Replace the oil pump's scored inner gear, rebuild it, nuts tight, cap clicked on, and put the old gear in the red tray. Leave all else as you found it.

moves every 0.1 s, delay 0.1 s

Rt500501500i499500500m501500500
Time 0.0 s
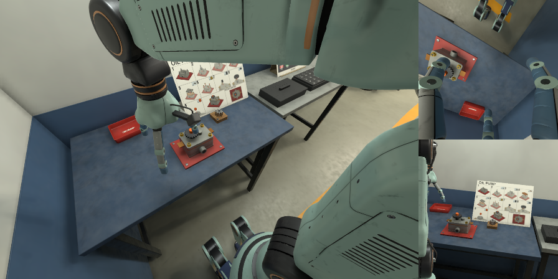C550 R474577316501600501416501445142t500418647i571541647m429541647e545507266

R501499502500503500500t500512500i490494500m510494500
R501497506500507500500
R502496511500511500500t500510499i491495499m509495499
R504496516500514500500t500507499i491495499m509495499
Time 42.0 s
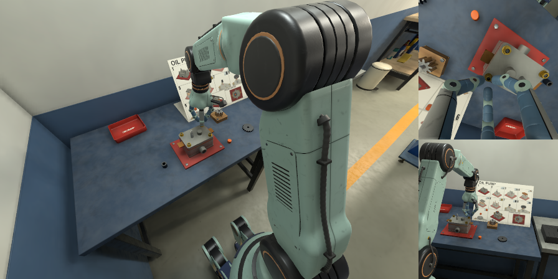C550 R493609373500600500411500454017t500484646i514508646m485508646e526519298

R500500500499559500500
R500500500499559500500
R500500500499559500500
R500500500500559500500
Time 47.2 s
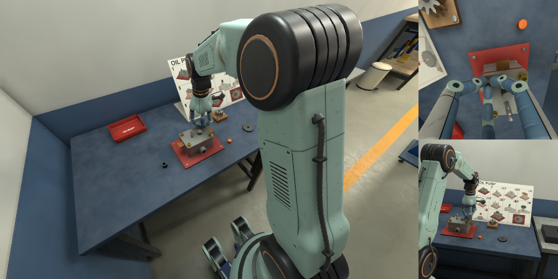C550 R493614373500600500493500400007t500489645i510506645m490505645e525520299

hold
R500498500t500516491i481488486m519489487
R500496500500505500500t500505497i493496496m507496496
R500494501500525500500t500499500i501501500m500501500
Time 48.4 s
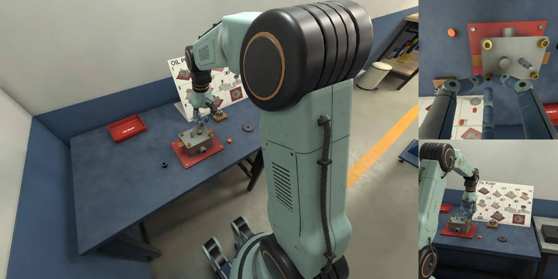C550 R493609373500600500400500509019t500482647i515509646m485509646e526519298

R500500500499558500500
R500500500500559500500
R500501500500560500500
R500500500499559500500
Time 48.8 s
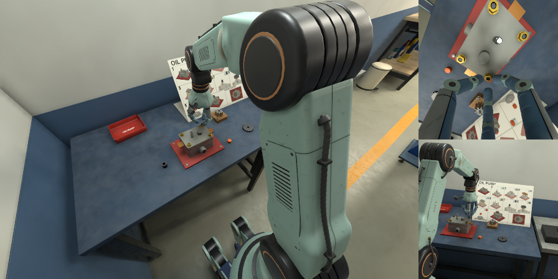C550 R493609373500600500444500583021t500482647i516509646m484509647e526519298

R500500500499559500500
R500500500499560500500
R500500500500559500500
R500500500500559500500
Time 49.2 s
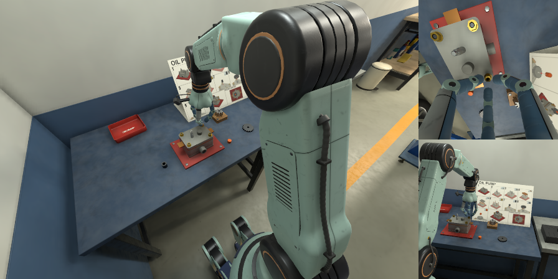C550 R493609373500600500530500595021t500482647i516509646m484509647e526519298

R500500500499560500500
R500500500499559500500
R500501500500559500500
R500505500500559500500
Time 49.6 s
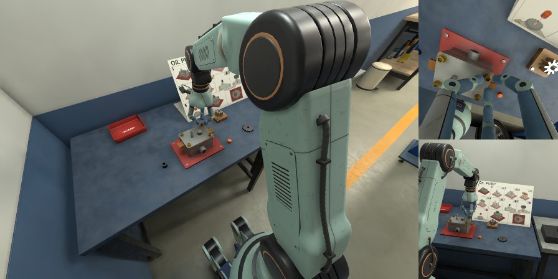C550 R493609373500600500593500536021t500482647i516509646m484509647e526519298

R500510500499559500500
R500512500499559500500
R500510500500555499500
R500506499500535499500
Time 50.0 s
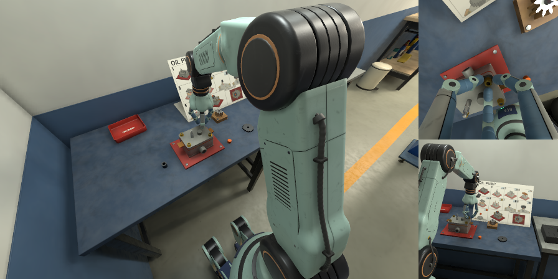C550 R493613373500600500592500460021t500482647i516509646m484509647e526520299

R500502500500512500500
R500500500
hold
Rt500505500i496498500m503498500
R500500500500498500500
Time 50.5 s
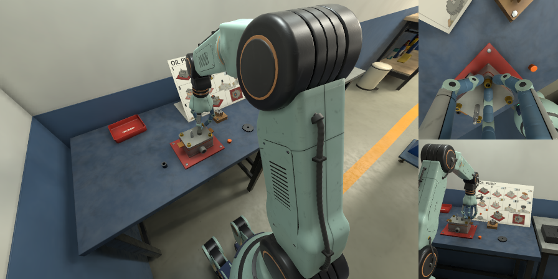C550 R493614373500600500575500434020t500482647i516509646m485509646e525520299

R500500500500492500500t500505500i496498500m504498500
R500500500501473500500t500501500i499499500m501499500
R500500500501452500500t500508496i491495495m509495495
R500500500500443500500t500514492i483490489m517490489
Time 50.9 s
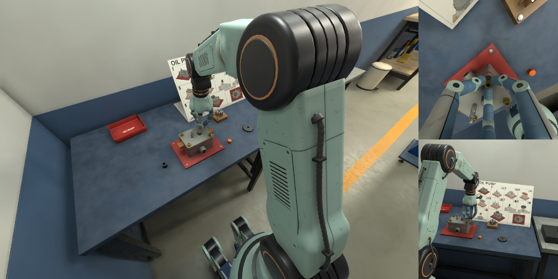C550 R493614373500600500586500449012t500486647i512507646m487507647e525520299

R500500500500441500500
R500500500501441500500t500514492i484490489m517491489
R500499500501440500500t500515492i483490489m518490488
R501499500500440500500i482490488m519490488
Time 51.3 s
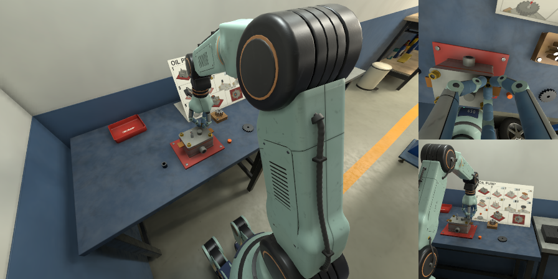C550 R493614373500600500594500533008t500488646i510506645m489506645e525520299

R501499500500442500500t500516491i481489487m520489487
R501499500500441500500
R500500501500441500500t500518490m521488486
R500499501500441500500t500519489i482490487m521487485
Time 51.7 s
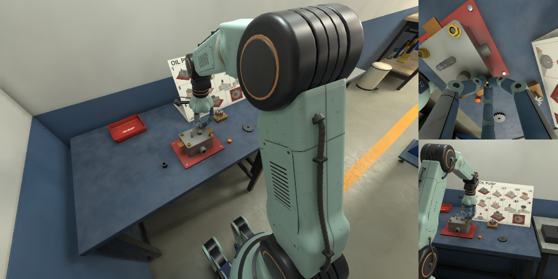C550 R493614373500600500543500590006t500488646i508504644m490506645e525520299

R500499500501441501500i481489487m522487484
R500500500501442501500t500520488i480489486m523486483
R500500500500441500500t500521488i479488485m524486482
R500500500500441499500
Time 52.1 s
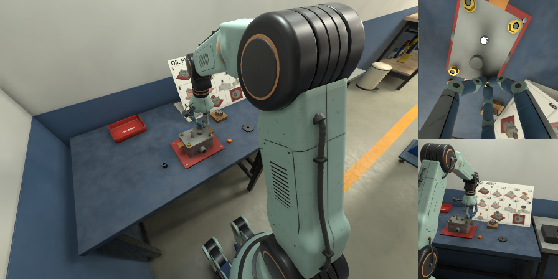C550 R493614373499600500448499585006t500488646i508505644m490505645e525520299

R500500501501440500500
R500500501501441500500
R500500500501441500500t500520488i480488486m523486483
R500500500500441500500t500519489i481488486m522486484
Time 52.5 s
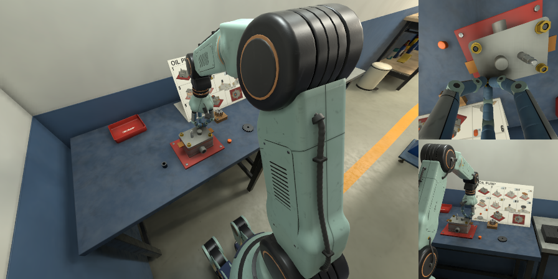C549 R493614373500600500401500512006t500489646i508505644m490506645e525520299

R500500500500441500500t500518489i482488487m521486484
R500500501501441500500m521487484
R500500500501441500500i483488488m521487485
R500500500501441500500
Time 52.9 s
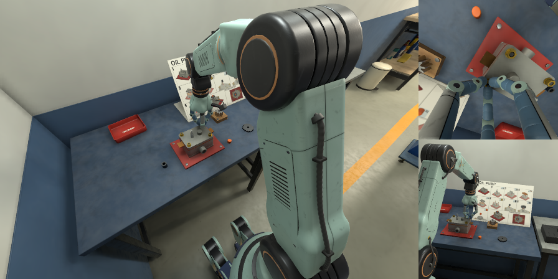C550 R493614373500600500428500431006t500489646i508505644m490505645e525520299

R500500500500446500500
R500500500500465500500
hold
Rt500515491i486490490m518488487
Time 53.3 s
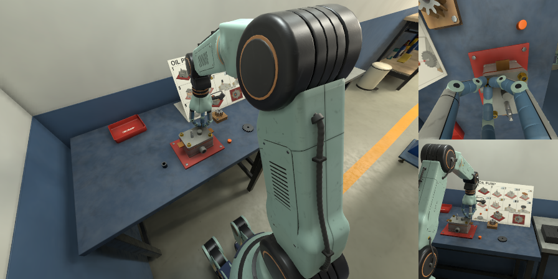C550 R493614373500600500493500400006t500489646i508505644m490505645e525520299

R500500500500500500500t500512494i490492494m514490491
hold
Rt500510495i492494495m511492493
R500498501t500504498i497498498m504497498
R500495501500504500500t500499500i500501500m499501500
R500494500500525500500t500497500i502501500m498501500
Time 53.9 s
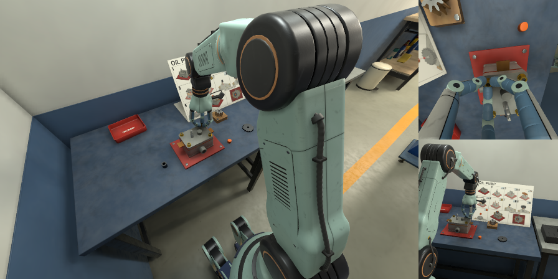C550 R493614373500600500494500400009t500488646i510507645m488506646e525520299

R500493500500547500500t500496500i502500499m498502499
R500492500500557500500i501500499
R500491500500559500500t500498500i502501500m498502500
R500493500499560500500t500498500i503502501m498501501
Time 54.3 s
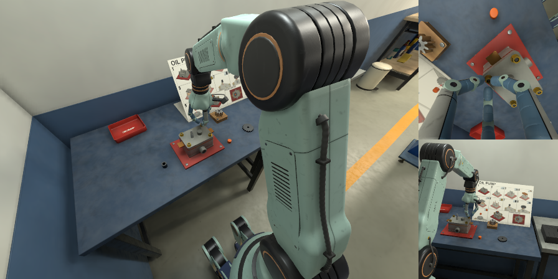C550 R493610373500600500432500427014t500484646i512507645m486508645e526519298

R500498500499560500500i503502501m498501501
R500500500499560500500i503501502
R500500500500559500500t500499500i502501501
R500500500500559500500
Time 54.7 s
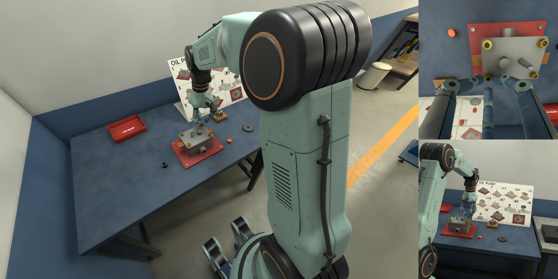C550 R493609373500600500400500508020t500482646i515509646m485509646e526519298

R500500500499559500500
R500500500499560500500
R500500500500559500500
R500500500500559500500
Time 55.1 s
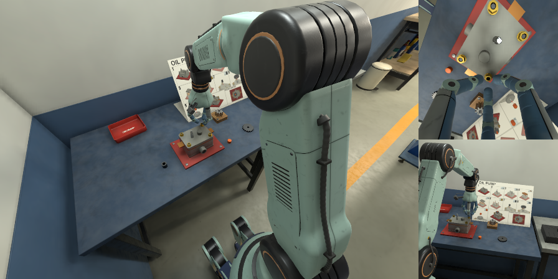C550 R493609373500600500444500583020t500482646i516509646m484509646e526519298

R500500500499559500500
R500500500499559500500
R500500500500559500500
R500500500500559500500
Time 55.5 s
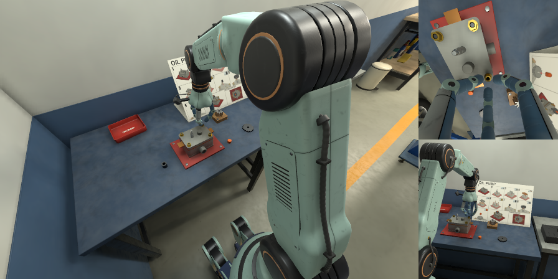C550 R493609373500600500530500595020t500482646i516509646m484509646e526519298

R500500500500559500500
R500500500500559500500
R500501500500559500500
R500505500499559500500
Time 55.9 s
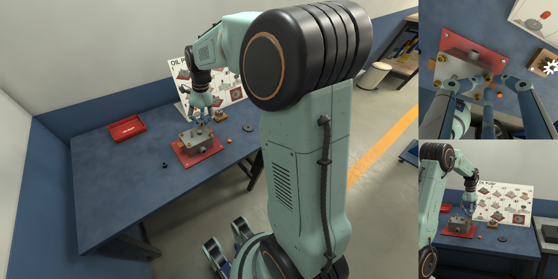C550 R493609373500600500593500537020t500482646i516509646m484509646e526519298

R500510500499559500500
R500512500500560500500
R500510500500556500500
R500506499500534500500
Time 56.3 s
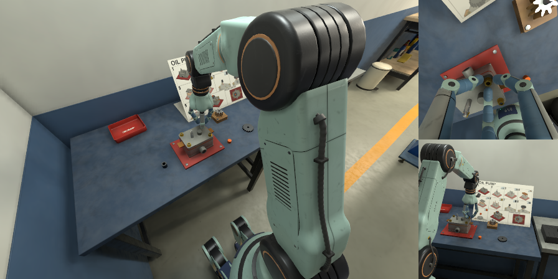C550 R493613373500600500587500451020t500482646i516509646m484509646e526520299

R500502500500512500500
hold
hold
R500500500500498500500t500504500i496498500m504498500
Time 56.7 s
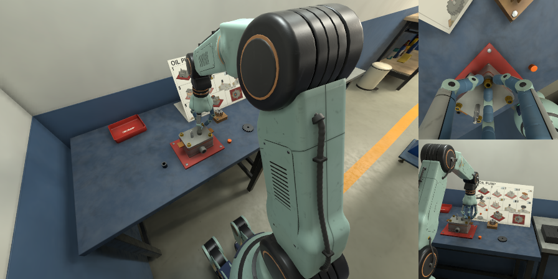C550 R493614373500600500575500434020t500482646i516509646m484509646e525520299

R500500500500492500500
R500500500500472500500t500504500i496497500m504498500
R500500500501452500500t500501500i499499500m501500500
R500500500501443500500t500505498i494496497m507496497
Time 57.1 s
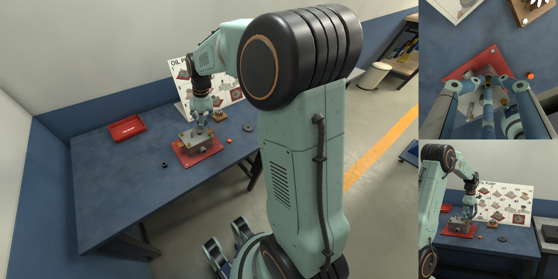C550 R493614373500600500591500459013t500486646i512507647m487507647e525520299

R500500500501441500500t500505497i493496495m508496495
R500500500500441500500t500507497i491494495m510495495
R500499500500441500500t500507497i491494495m510495495
R500499500500442500500t500508497i491493495m510496495
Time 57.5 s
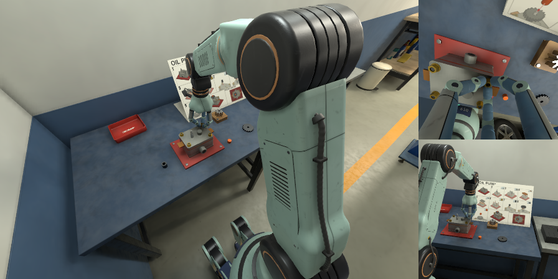C550 R493614373500600500590500544009t500487646i510507645m489505646e525520299

R500499500501441500500t500508496i490493494m511495494
R500500500501441500500t500509495i489492493m512495493
R500500500500441500500t500510495i488491493m514495493
R500499500500441500500i487490492m515494492
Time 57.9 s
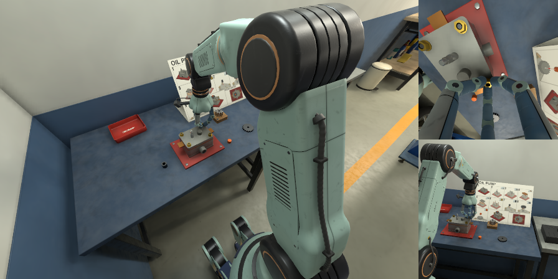C550 R493614373500600501533499594008t500488646i510507646m489505645e525520299

R500499500500441500500t500511494i486489491
R500500500500441500500t500512494i485489490m516493491
R500500500500440500500t500513493i484488489m517493490
R501500500500441500500t500514492i483488488
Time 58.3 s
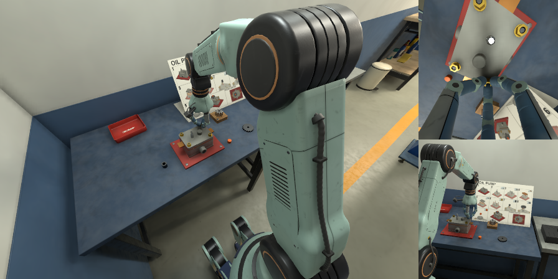C550 R493614373500600500447500585006t500488645i510506646m492504644e525520299

R501499500501441500500t500515492i483487487m515493491
R500499500501441500500i482486486m516492490
R500500500500441500500t500516491i481485485m517491489
R500500501500441500500t500517490i480485484m518491488
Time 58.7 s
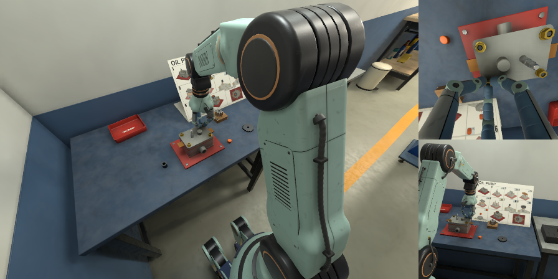C550 R493614373500600500400500502006t500488645i510506645m492504644e525520299

R500500501500441500500i479484484
R501499500501441500500t500518489i478484482m519490486
R500499500501441500500t500519489i477483482m520489486
R500500501500441500500t500520488i477483481m521489485
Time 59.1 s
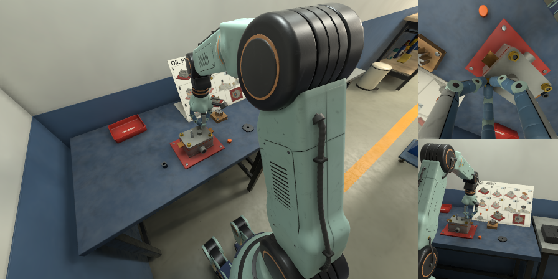C550 R493614373500600500436500423005t500488645i510506645m492505644e525520299

R500499501500445500500
R500499500501466500500
R500500500501487500500
Rt500517490i480484484m518490488
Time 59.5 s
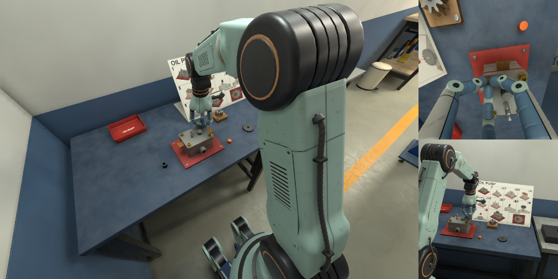C550 R493614373500600500494500400005t500489645i510506645m492505645e525520299

Rt500513493i485486488m513493492
R500499500t500510495i488490492m510495495
R500497500t500504498i496496497m503498498
R500495501500504500500t500499500i500501500m499500500
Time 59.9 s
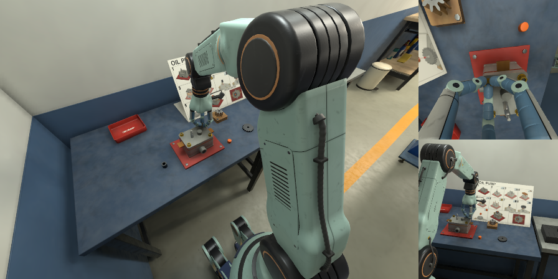C550 R493614373500600500495500400006t500488646i510506646m492505645e525520299

R500494501500523500500t500497499i502502499m498501499
R500493500499543500500i502502500m498501499
R500492500499552500500t500498500m499500499
R500491500499554500500t500498501i502501501m497502501
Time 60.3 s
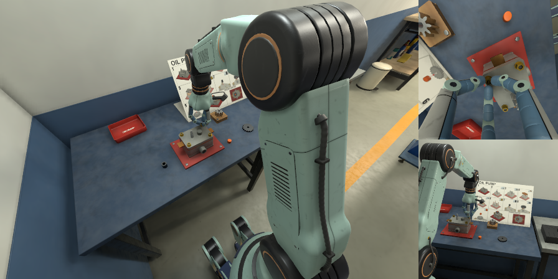C550 R493611373500600500453500412012t500485645i512508646m489507645e526519299

R500494500500554500500t500498501i502501500m497502501
R500498500500555500500t500498501i502501500m496502501
R500500500499555500500t500498501m497501501
R500500500499554500500i502501501
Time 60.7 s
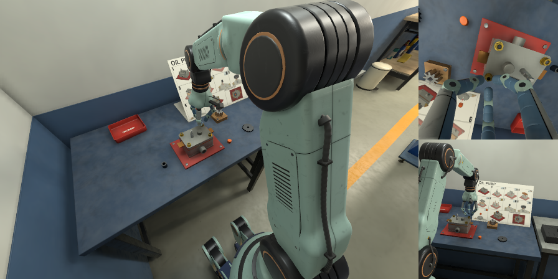C550 R493609373500600500403500475018t500483646i515509646m485509646e526519298

R500500500499554500500
R500500500500553500500
R500500500500554500500
R500501499499554500500
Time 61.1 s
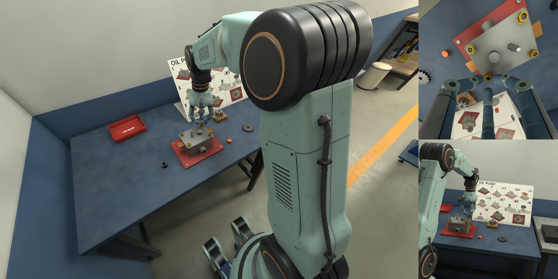C550 R493609373500600500415500553020t500482647i516510647m484509646e526519298

R500505500499554500500
R500510500500555500500
R500512500500554500500
R500510500500550500500
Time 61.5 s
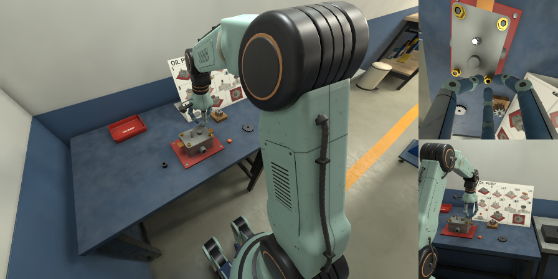C550 R493611373500600500481500598020t500482647i516510647m484509646e526519298

R501506500499532500500
hold
R500500500
R500500500501500500500
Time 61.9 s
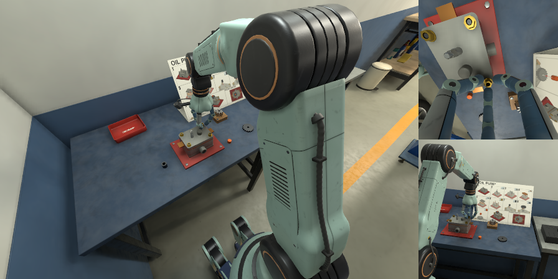C550 R493614373500600500519500598020t500482647i516510647m484509646e525520299

hold
hold
R499500500500498500500t500505500i495497500m504498500
R499500500500493500500
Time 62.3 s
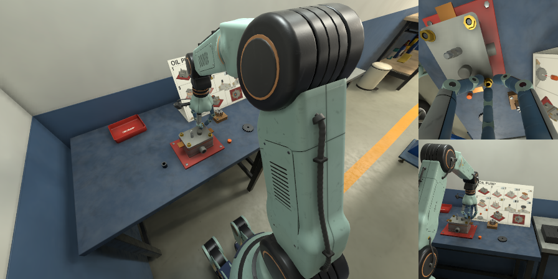C550 R493614373500600500519500598020t500482647i516510647m484509646e525520299

R500500500500475500500t500505500i495497500m504498500
R500499500500456500500t500502499i497498498m502499499
R500500500500448500500t500505497i494496496m506497497
R500500500500447500500t500507496i492494495m508496496
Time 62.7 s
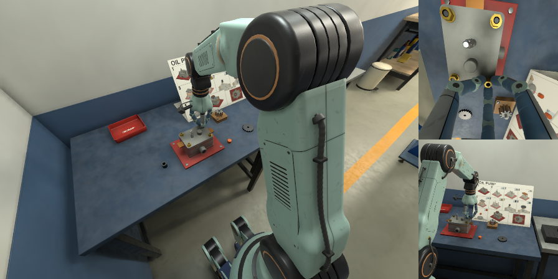C550 R493614373500600500473500596011t500486647i511507647m488507646e525520299

R501500500500446500500t500508497i492494496m508496496
R501500500501446500500t500508497i491494496m509495496
R500500500501446500500t500509496i490493494m509494495
R500500500500446500500i488493493m510493494
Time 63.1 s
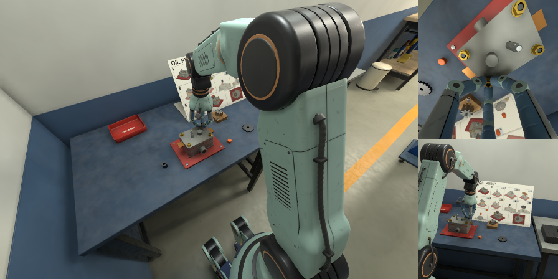C550 R493614373500600500412500547009t500488646i511507646m489507646e525520299

R500500501500446500500t500510495i488492492m511493493
R500500501500446500500i487491492m513493492
R500500500501446500500t500512494i486491491m513492492
R500500500501446500500i485490491m514492492
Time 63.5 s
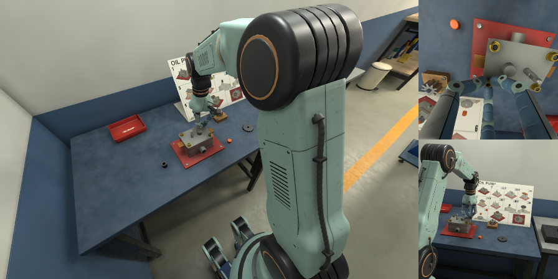C550 R493614373500600500405500468008t500488646i510506646m490506645e525520299

R500500500501447500500t500513493i484490490m515491491
R500500501500447500500t500514492i483489489m516490489
R500500501500446500500
R500500500501450500500t500515492i481488488m518489488
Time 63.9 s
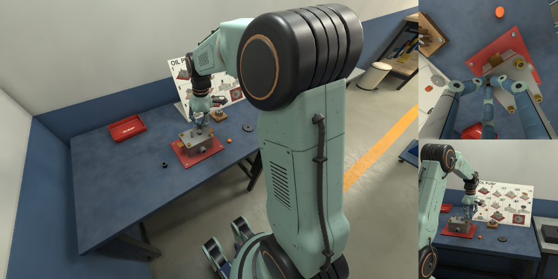C550 R493614373500600500458500409008t500489646i510506646m490506645e525520299

R500500500501469500500t500516492i481487487m519489488
R500500500500488500500t500516491m519489487
Rm519490488
Rt500513493i485490490m513493492
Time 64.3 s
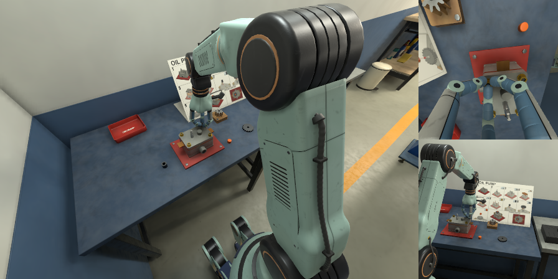C550 R493614373500600500495500400006t500489646i509506646m491505645e525520299

R500499500t500507496i491493495m507496496
R500497500t500503499i497498499m503499499
R500495500500504500500t500499500i501500500m499500500
R500494500500525500500t500497499i502501499m498501499
